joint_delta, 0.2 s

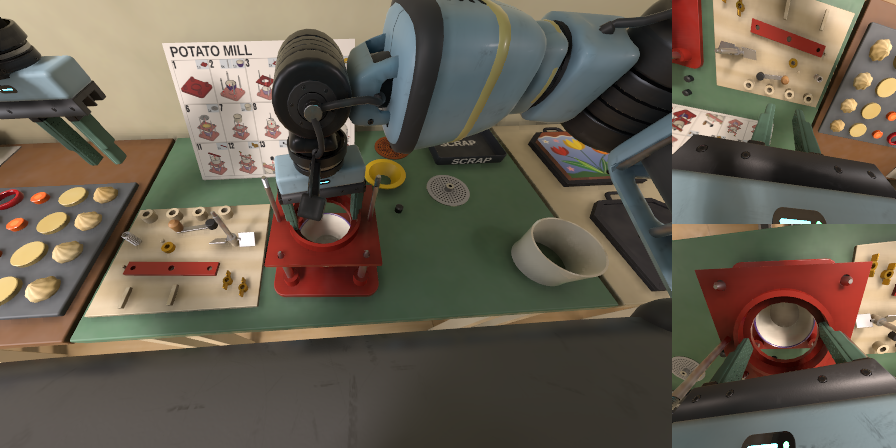R joints 130 14 -92 106 -80 89 -97, 417 0 141, 0 -1 -100, -14 99 -1, 94. L joints 133 58 -85 100 101 -105 44, 496 334 224, 0 -1 -100, 0 100 -1, 26. Torso joints 383. Base. Head -4 56. Camera 194 -5 452, 55 -4 -83, -7 -100 0

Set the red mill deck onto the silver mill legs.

R500503503503501498500490 L500500500501500500500500 E500499
